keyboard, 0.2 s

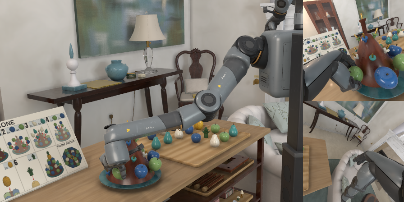R 614 139 1889, 0 100 0, -4 0 100, 96, tips 17 -13 122, 29 106 123, 6 107 125, -18 107 121. L -150 562 1271, 14 88 45, 59 29 -76, 43, tips 17 -13 124, 26 -73 125, 6 -72 124, -14 -43 56. Base. Camera 645, -1 23 97, 100 4 0

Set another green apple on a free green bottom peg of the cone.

L> d1 f1 x15
